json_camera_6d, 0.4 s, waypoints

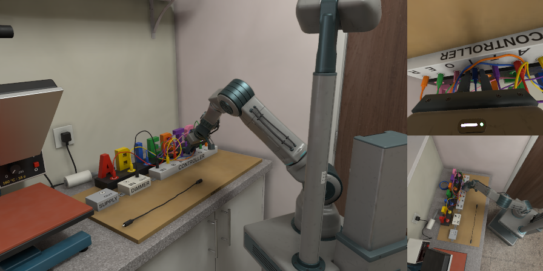R -68 70 1501, -43 61 67, -73 21 -65, 21. Base. Camera 568, -2 -96 -29
{"arm": {"position": [-0.068, 0.070, 1.501], "rotation": [0.535, 0.767, -0.353, -0.728, 0.206, -0.654], "gripper": 0.021}, "base": [0.000, 0.000, 0.000]}

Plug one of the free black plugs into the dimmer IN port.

{"arm": {"position": [-0.059, 0.055, 1.482], "rotation": [0.532, 0.765, -0.364, -0.737, 0.206, -0.644], "gripper": 0.021}, "base": [0.000, 0.000, 0.000]}
